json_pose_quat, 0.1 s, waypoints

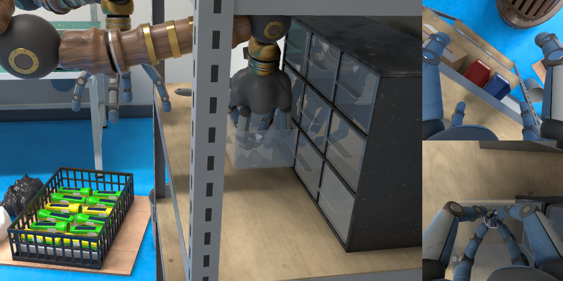R 781 -104 46, 8 30 -95, 73 -67 -15, 38, tips 0 -29 179, 26 0 178, 0 29 179, -26 -1 178. L 493 96 47, -1 -16 -99, -99 15 -2, 195, tips 0 110 179, 110 0 179, 0 -110 179, -110 0 179. Camera 509 -995 479, 17 88 -44, 98 -17 4
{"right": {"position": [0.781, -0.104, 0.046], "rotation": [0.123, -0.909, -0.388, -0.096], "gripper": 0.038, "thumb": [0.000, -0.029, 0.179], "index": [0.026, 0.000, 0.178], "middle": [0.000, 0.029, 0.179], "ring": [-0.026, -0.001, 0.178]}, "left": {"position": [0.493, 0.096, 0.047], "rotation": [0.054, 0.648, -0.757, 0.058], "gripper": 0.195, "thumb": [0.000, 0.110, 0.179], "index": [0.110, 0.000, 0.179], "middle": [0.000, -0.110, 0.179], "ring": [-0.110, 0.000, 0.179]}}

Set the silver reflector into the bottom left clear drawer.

{"right": {"position": [0.781, -0.104, 0.045], "rotation": [0.123, -0.909, -0.387, -0.091], "gripper": 0.036, "thumb": [0.000, -0.027, 0.178], "index": [0.027, 0.000, 0.178], "middle": [0.000, 0.027, 0.178], "ring": [-0.027, 0.000, 0.178]}, "left": {"position": [0.493, 0.095, 0.047]}}
